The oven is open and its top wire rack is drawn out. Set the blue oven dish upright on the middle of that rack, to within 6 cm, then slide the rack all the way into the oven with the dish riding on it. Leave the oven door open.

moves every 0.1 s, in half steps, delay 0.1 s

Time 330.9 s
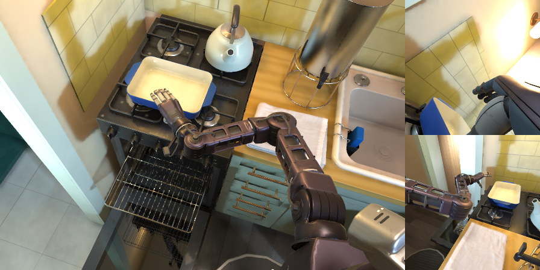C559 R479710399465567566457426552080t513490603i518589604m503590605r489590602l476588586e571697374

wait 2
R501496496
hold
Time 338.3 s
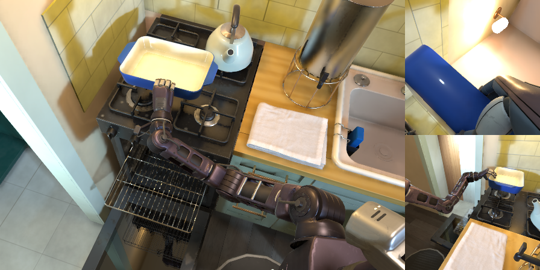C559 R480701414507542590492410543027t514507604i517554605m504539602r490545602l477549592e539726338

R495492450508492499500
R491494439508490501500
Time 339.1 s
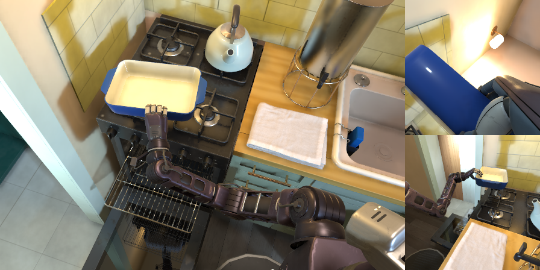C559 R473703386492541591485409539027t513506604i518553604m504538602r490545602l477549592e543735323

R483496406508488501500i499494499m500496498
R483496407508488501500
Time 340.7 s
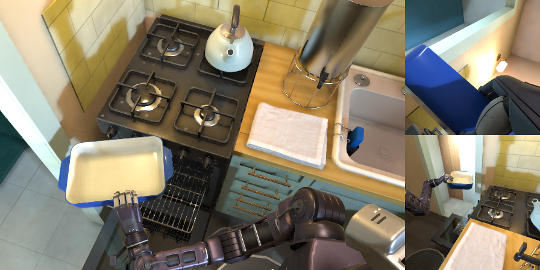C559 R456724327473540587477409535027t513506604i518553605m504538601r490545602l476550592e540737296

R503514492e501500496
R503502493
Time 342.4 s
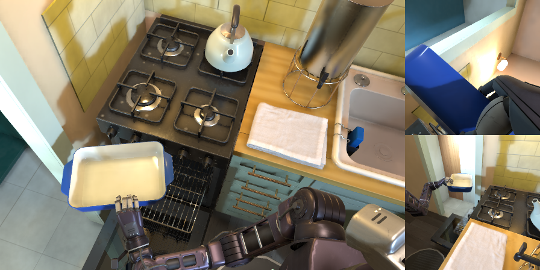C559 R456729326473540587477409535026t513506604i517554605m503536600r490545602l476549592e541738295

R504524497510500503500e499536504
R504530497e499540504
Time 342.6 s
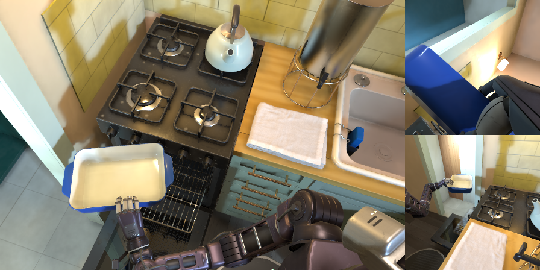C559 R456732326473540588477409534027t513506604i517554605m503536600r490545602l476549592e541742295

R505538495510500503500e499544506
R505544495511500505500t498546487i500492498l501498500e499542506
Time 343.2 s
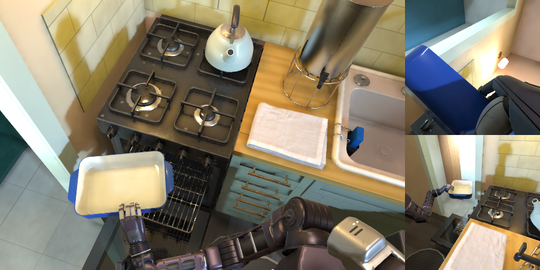C559 R456747326473538588478408532026t512506604i517553605m503536600r490545602l476550592e541755295

R504532497e499540506
R504530497e499540506
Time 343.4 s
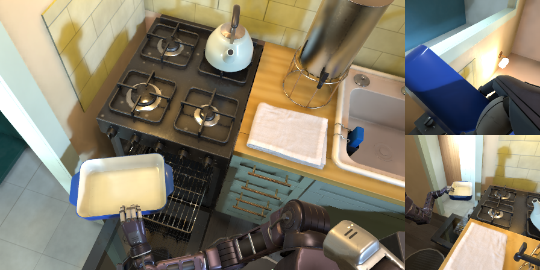C559 R456752326473538588478408532027t512505604i517553605m503536600r490545602l476550592e541759295

R506528497e499540504
R505528495e499540504
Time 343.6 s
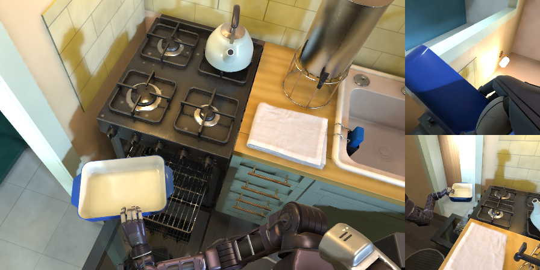C559 R456756326473538588478408532027t512505604i517553605m503536600r490545602l476551592e541763295

R503534495e497540507
R503532495e497540507
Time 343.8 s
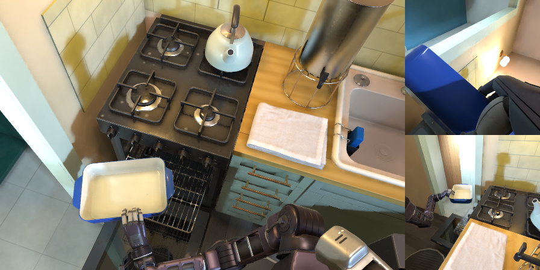C559 R456760326473538588478408532027t512505604i517553605m503536600r490545602l476550592e541768295

R504530497i500493498m501498499l501496499e497540507
R503528495510500503500e499540504
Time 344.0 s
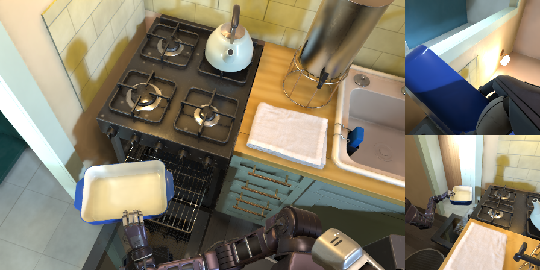C559 R456764326473538588478408532026t512505604i517553604m504537600r490545602l476550592e541772295

R503532495e499540504
R504532497508500503500t499546487i500494499m500500501e499540504
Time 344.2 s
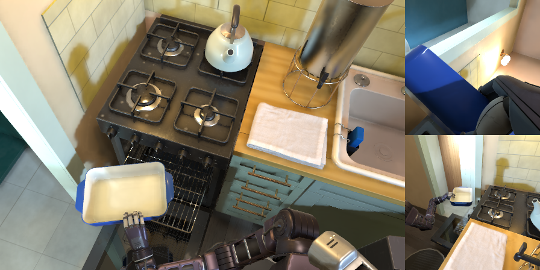C559 R456769326473537589478408532026t512505604i518553604m505537600r490545602l476550592e541776295

R504530497e499540506
R504530497e497540507
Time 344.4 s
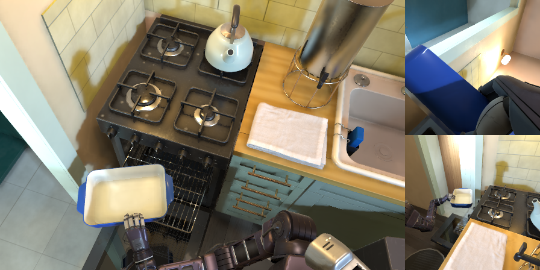C559 R456774326473537589478408532028t512505604i518554605m504538602r490545602l476550592e541781295

R503530495e497540507
R503530495m500497498e499540504
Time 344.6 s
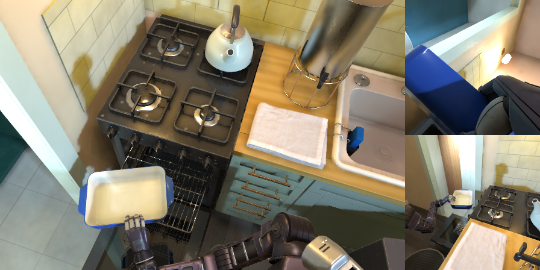C559 R456778326473537589478408532028t512505604i518554605m504538602r490545602l476550592e541785295

R503532495e499540504
R504532497e499540506
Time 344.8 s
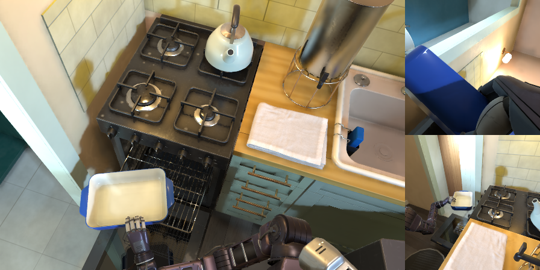C559 R456783326473537589478408532028t512505604i518554605m504538601r490545602l476550592e541789295

R504532497e499540506
R504530497e499540506
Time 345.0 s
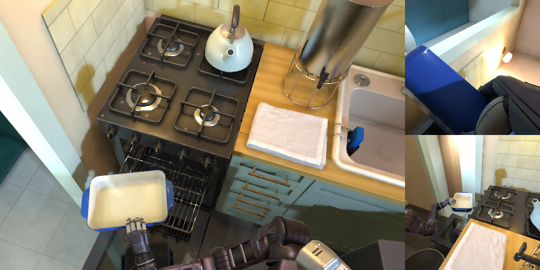C559 R456787326473537589478408532028t512505604i518554605m504538601r490545602l476550592e541794295

R504530497e499540504
R503526495e497540505
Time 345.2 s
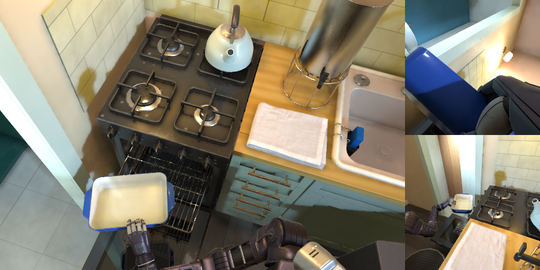C559 R456790326473537589478408532028t512505604i518555605m504538601r490545602l476550592e541798295

R503518495t500547487m500498500e497538505
R504506497e497526507
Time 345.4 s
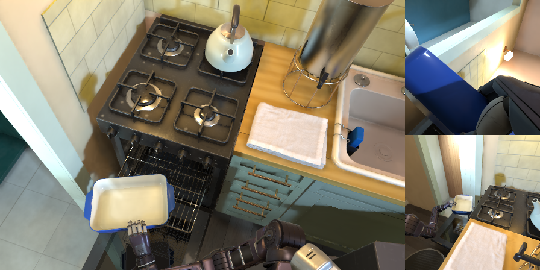C559 R456793326473537589478408532029t512505604i518554605m504538601r490545602l476550592e541802295

R504498497e497510507
Re497500507
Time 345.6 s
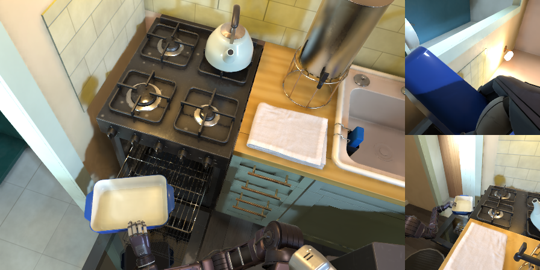C559 R456794326473537589478408532029t512505604i518554605m505539602r490545602l476550592e541803295

hold
hold
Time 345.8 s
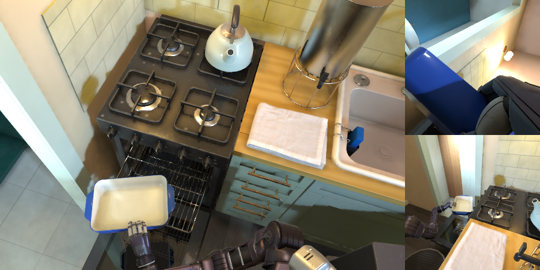C559 R456794326473537589478408532029t512505604i518554605m505539602r490545602l476550592e541803295

hold
R507496505508502503500t501547487m500496498
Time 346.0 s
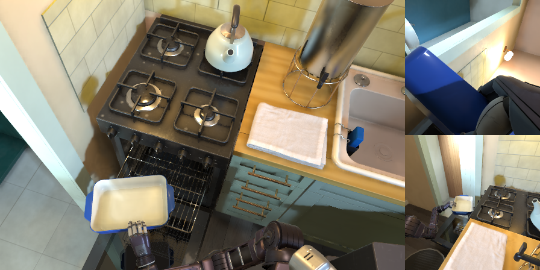C559 R456794326473537589478408532029t512505604i518554605m505539602r490545602l476550592e541803295

R512500516508506501500
R520506527506510501500
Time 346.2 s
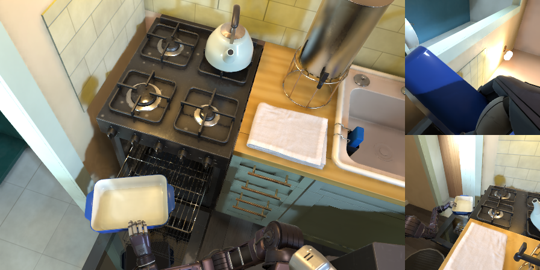C559 R457795328474537589478408532029t513505604i518554605m505538602r490545602l476550592e541803296

R525510535504514501500e506504501
R529514546505516503500e508506501
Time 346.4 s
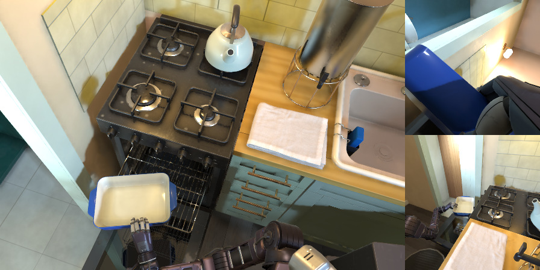C559 R460797333480539590480409535029t513505604i518554605m505538602r490545602l476550592e542804296

R532518556507518503500
R536518566506516501500
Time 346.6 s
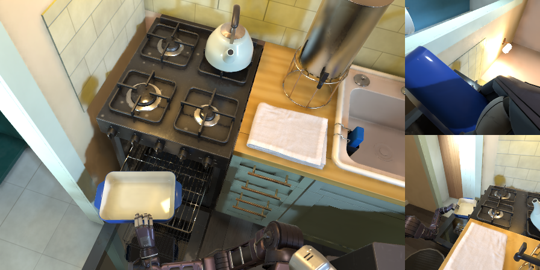C559 R463799338484539591482409537029t513505604i518554605m505538602r490545602l476550592e543805296

R534516572506514501500
R533512576508512501500e512506531
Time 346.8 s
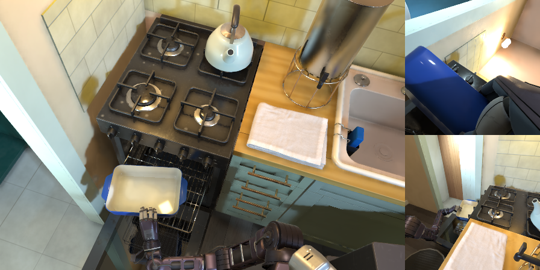C559 R468803348490540591485409539029t513505604i518554605m505538602r490545602l476550592e544806300

R531510576508510501500e514506526
R529508577508506501500e513506522
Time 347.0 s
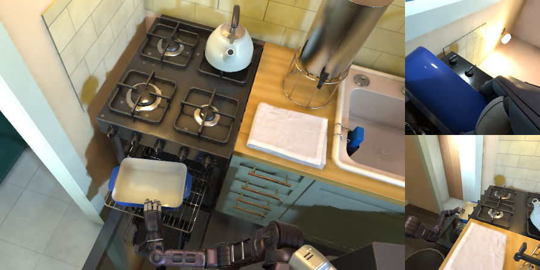C559 R470804354492540591486409539029t513505604i518554605m505538602r490545602l476550592e546806302

R529506579508506501500
R529504579
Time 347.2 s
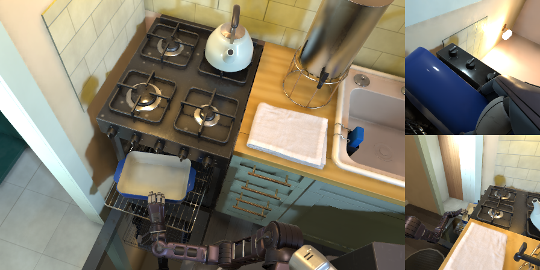C559 R473806363494541591487409539029t513505604i518554605m505538602r490545602l476550592e547807304

R529504577508504501500
R526504571508504501500
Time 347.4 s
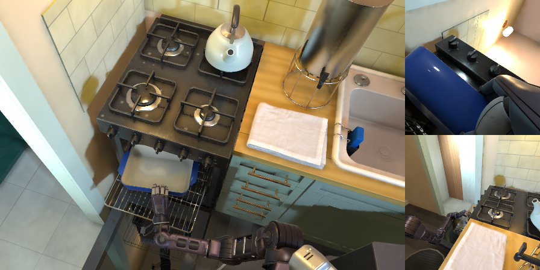C559 R476808372495541591487409540029t513505604i518554605m505538602r490545602l476550592e549807309

R523504563508504501500
R519508550504504499500m499496497l502497499
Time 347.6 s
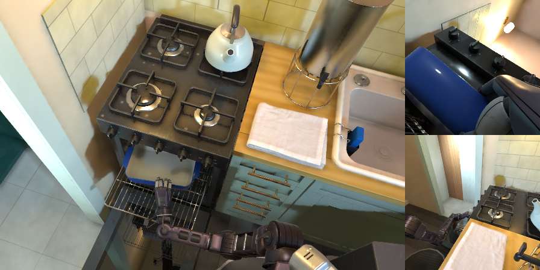C559 R478809379496541591488409540029t513505604i518554605m505538602r490545602l476550592e549807313

R515512534500504498500
R509518521496504499500
